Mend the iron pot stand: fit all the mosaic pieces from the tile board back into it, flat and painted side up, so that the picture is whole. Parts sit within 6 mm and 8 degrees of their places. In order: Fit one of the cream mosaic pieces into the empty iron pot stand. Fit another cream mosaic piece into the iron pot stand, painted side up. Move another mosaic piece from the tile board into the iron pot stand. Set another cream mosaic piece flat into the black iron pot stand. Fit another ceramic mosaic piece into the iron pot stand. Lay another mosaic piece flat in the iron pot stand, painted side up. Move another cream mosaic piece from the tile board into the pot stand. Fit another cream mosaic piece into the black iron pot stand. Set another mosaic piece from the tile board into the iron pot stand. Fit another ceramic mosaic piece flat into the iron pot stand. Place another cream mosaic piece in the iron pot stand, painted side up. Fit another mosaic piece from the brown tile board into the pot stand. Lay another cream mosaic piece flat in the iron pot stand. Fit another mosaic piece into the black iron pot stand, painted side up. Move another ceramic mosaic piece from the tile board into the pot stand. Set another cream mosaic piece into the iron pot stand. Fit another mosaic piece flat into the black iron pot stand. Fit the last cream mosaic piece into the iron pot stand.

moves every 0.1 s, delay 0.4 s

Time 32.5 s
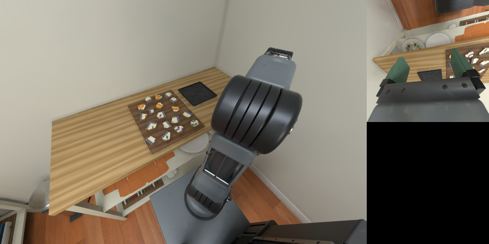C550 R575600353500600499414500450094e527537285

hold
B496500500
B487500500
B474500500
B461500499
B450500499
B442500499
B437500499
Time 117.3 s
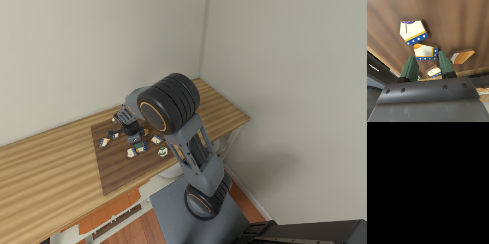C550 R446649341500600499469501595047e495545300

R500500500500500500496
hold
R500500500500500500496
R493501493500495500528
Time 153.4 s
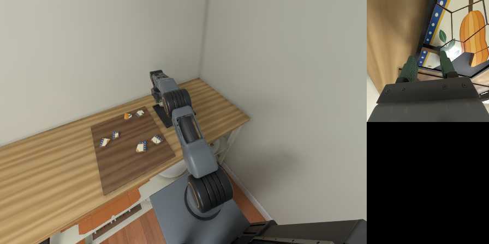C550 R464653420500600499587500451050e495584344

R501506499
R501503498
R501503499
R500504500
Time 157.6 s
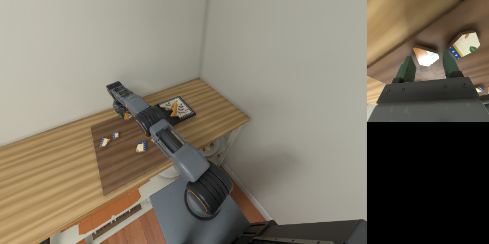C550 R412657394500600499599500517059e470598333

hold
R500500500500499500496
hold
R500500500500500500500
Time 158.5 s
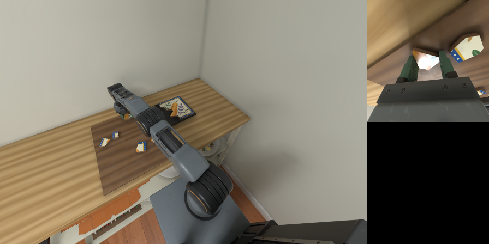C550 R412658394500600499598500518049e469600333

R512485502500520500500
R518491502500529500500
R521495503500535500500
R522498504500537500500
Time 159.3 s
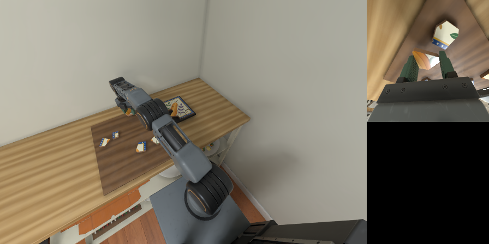C550 R419649395500600499597500476049e474587332

R523500503500538500500
R523500503500538500500
R523500504500538500500
R524499504499538500500
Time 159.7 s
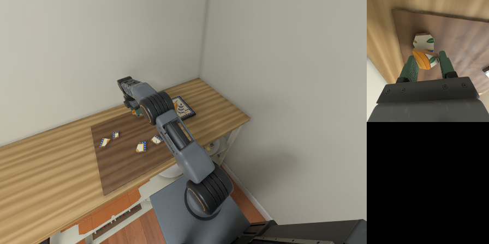C550 R429650396499600500569500428049e479579332

R523499503499538500500
R523499503500539500500
R524500503500539499500
R524500503500538500500
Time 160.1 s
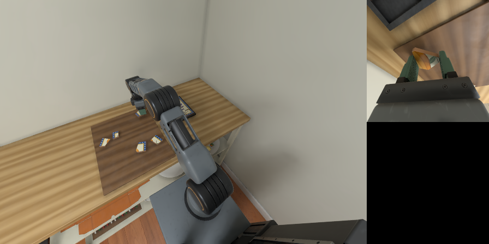C550 R439650398499600501520501402049e485573332

R523500503500538500500
R523499503500538500500
R523500503499538500500
R524500503500538500500
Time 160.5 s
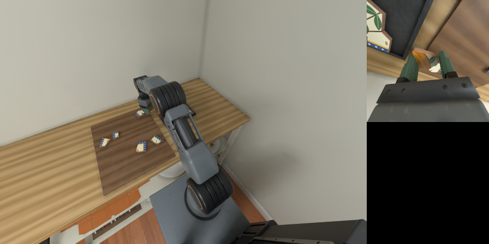C550 R450650399500600500458500409049e491568331

R524500502500538500500
R523500502500539500500
R523500503499539500500
R523502502499537500500
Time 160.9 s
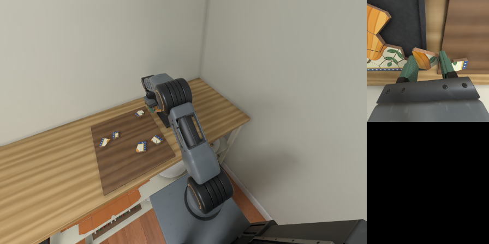C550 R460650400500600500416500446049e495565331

R521504502500534500500
R517507502500530499500
R512507502500521499500
R508506501500513500500
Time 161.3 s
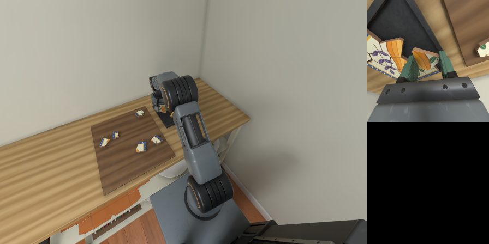C550 R470650402500600500400500499049e500563331

hold
R501500500500502500500
hold
R500500500
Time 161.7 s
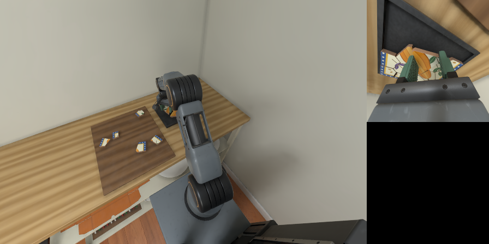C550 R476652402501600499406501535049e502563332

hold
R500504500501500501500
R500507500
R501508500501500500500
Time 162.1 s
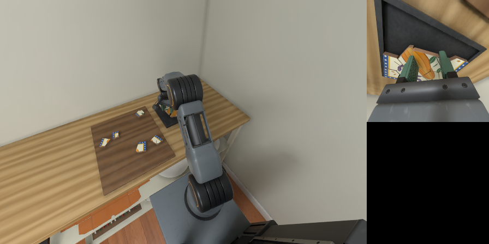C550 R477653402501600499408501540049e502563332

R501507500
R501505500
R502502501500500500510
R502500501500500500508
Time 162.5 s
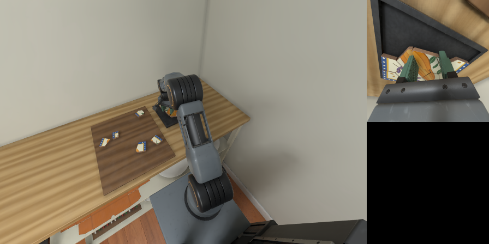C550 R477655402500600500408500540049e502563333

hold
hold
hold
hold
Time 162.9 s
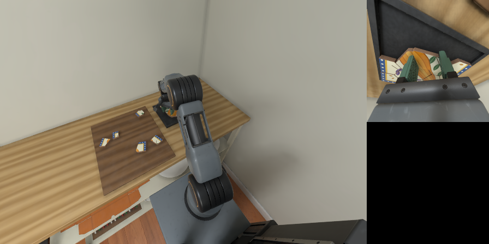C550 R477656403500600501408500540049e502564333

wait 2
R500494500
R499489499500500500508
R494486496500503500500
R486488491500506500500
R473492482500511500500
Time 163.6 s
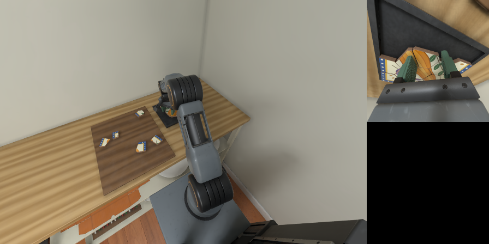C550 R478656403500600501408500540057e502564333

R462495474500516500500
R454497469500520500500
R451499467500522500500
R451500467500522501500
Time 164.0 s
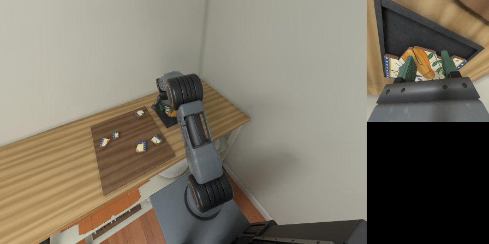C550 R475651401500600501410500544057e501562331

R451500467499522501500
R451500466499522501500
R450500466500522500500
R450500466500522500500
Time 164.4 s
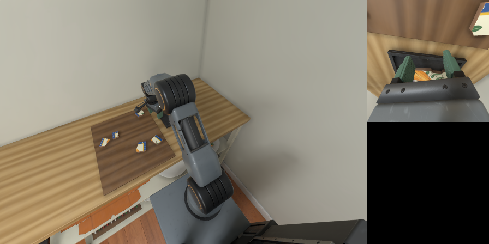C550 R457650388501600501425500566065e494559324

R450500466499522501500
R451501466499521501500
R451500466500521500500
R451501466500522500500
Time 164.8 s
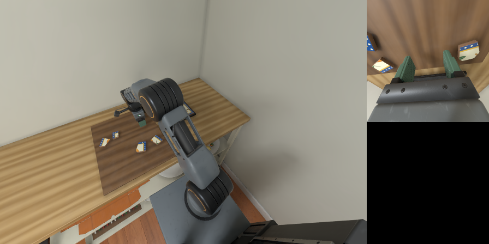C550 R436650374501600501450500587065e485560319

R451501467500522501500
R456503470500520501500
R462505474499517501500
R473505482499512500500
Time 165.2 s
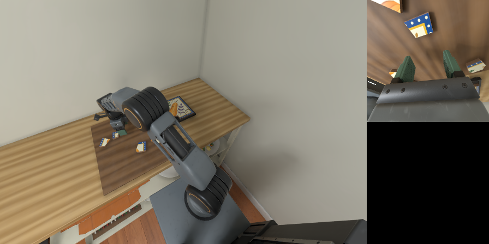C550 R412650358501600500483500599065e472566312

R483504489500507500500
R493502495500503501500
R498500498500501501500
hold
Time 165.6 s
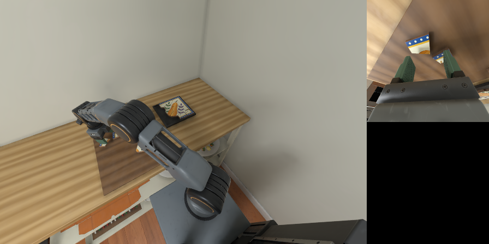C550 R394652346501600500511500599065e463574308

hold
R500508501500500500497
R501516501
R501516501
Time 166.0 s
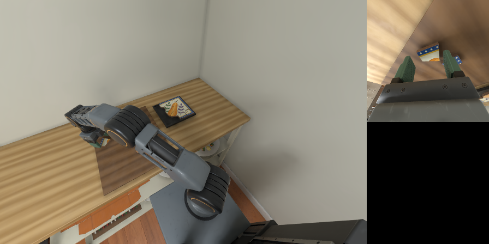C550 R391653344501600500515500599065e462575308

R501509500500500500496
R500504500
R500502500500500500496
R500501500
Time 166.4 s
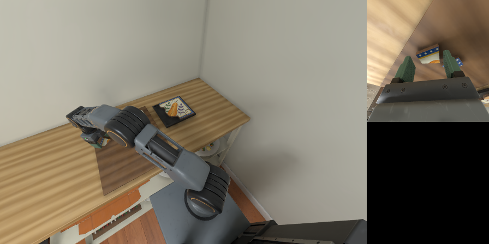C550 R391656344501600500515500599062e462576308

R500500500500500500496
R500500500
R500500500500500500496
R500499500
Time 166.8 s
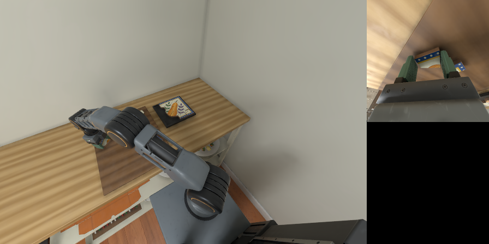C550 R392658344501600500515500599054e461577308

R500494500
R502487501500499500500
R507482503500496500500
R515481507500491500500
R530485513500482500500
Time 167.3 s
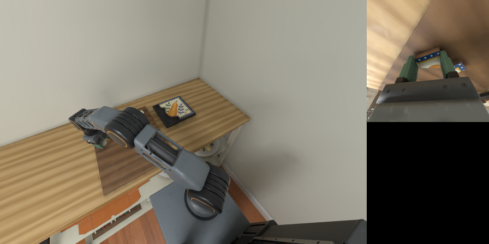C550 R391658344501600500515500599052e461577308

R544490520500474500500
R552495524500469500500
R555498525500467500500
R556499525500466499500
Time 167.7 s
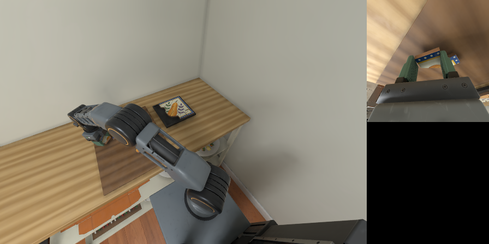C550 R396651346500600500506500600052e467570308

R557499525500466499500
R557500525500466500500
R557500525500466500500
R556500525501466499500
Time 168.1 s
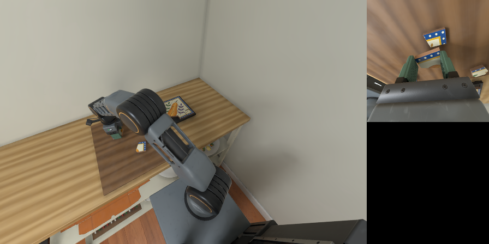C550 R415650355500600500467500594052e476561311

R556500525501466499500
R557500525500466499500
R557500525500466499500
R557501525500466500500
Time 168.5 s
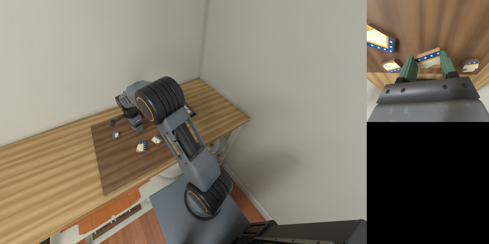C550 R439649365499600500426500567052e488554313

R556501525500466500500
R551504523500469499500
R544507519500474499500
R531507514500481499500
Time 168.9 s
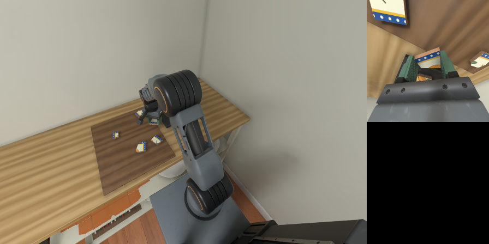C550 R466650377500600500402500518052e501551317

R519506509501488499500
R508503504501494499500
R503501501500498500500
hold
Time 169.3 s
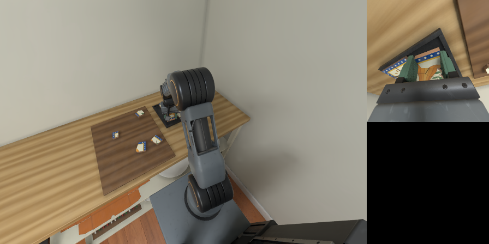C550 R485651385500600499402500480052e507552320

hold
R499504500
R499507500
R500507501
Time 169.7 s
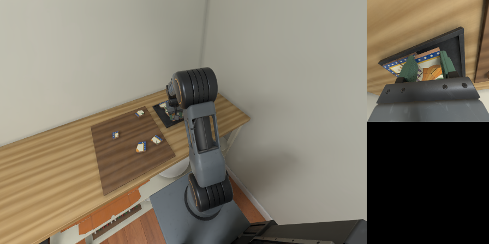C550 R490653387500600500405500469052e509552322

hold
R500503501
R500504500
R501504500
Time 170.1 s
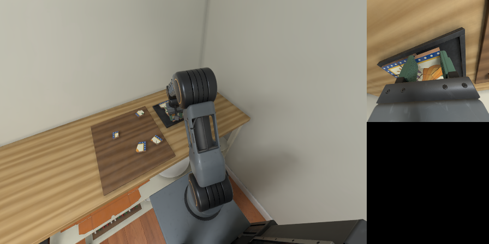C550 R490654387500600499405500469052e509553323

R502501499500501500510
R501500500501501500508
hold
R500500500
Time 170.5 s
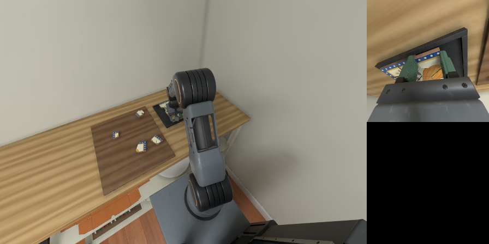C550 R490656387500600500405500469052e508554324

hold
hold
hold
hold
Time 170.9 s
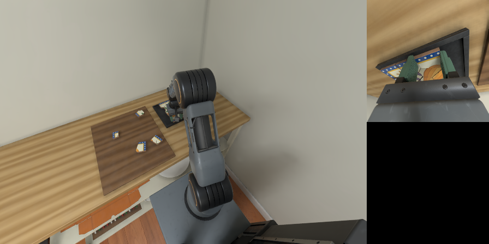C550 R490656387500600500405500470052e509554324

R500494500
R499488499499500500496
R493486497
R484489495500499500500
R469492490500499500496
R456495485500499500500
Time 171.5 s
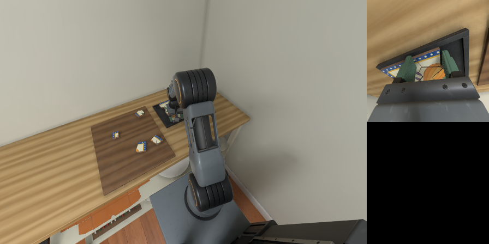C550 R490656387500600500405500470060e509553323

R447497482500499500496
R444499481
R443500480500499501496
R443501480500498501500
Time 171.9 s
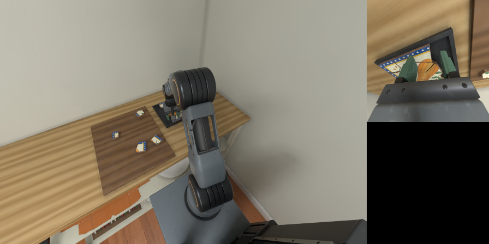C550 R483651385500600500405500469053e506552320

R443500480
R442500480500499500500
R443500480500499500500
R444500480
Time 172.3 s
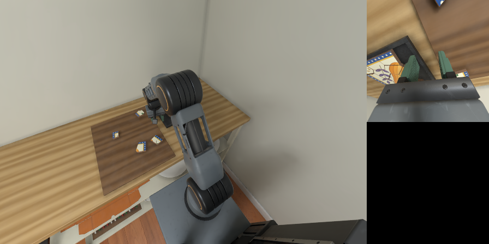C550 R458650376500600500406500467045e495554317

R443501480499498501500
R444502481
R449504482500499500500
R456504485500499500500
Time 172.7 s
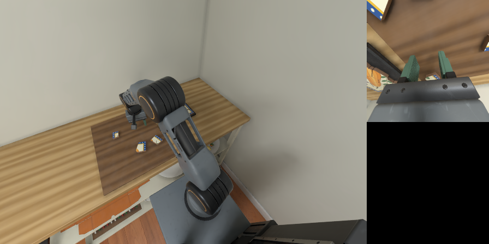C550 R436650369501600500406501466045e486557316

R469504489
R481504494
R492502497
hold
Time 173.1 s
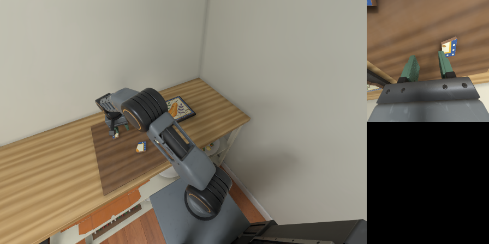C550 R413651361501600500407501464045e474566314

hold
hold
hold
R500509501500500500497
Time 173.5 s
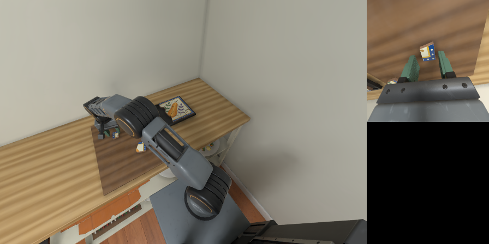C550 R403652357501600500407501463045e468571313

R500516501
R500516500
R500509500
R500504500500499500496
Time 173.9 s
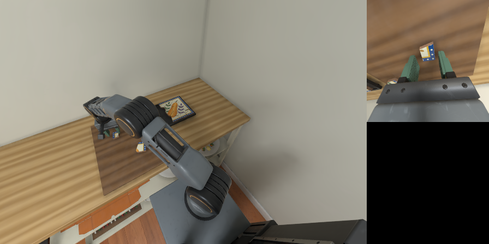C550 R403653357501600500407500463045e468571313

R500502500
R500501500500500500496
hold
R500500500500500500496
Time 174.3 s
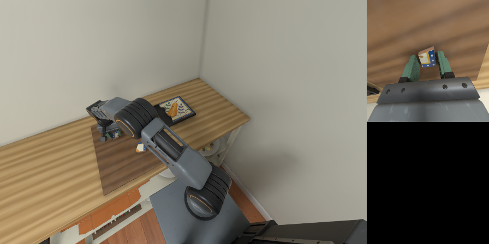C550 R403658357501600500407501463039e467574314

hold
R500499500500500500496
R500493500
R501487501
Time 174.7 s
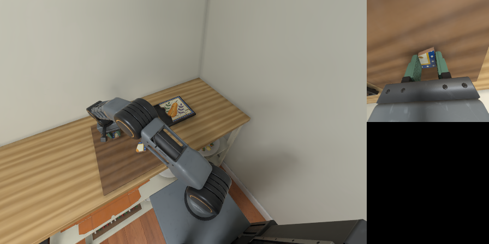C550 R403659357501600500407501463032e467574314

R506482505
R512481512500499500500
R522485524500498500500
R531491534500497500500
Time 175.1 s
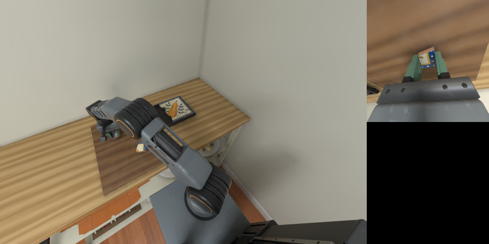C550 R403657357501600500407501463032e467574314

R537496541500496500500
R540498543500496500500
R541499543500496500500
R541500544501496500500
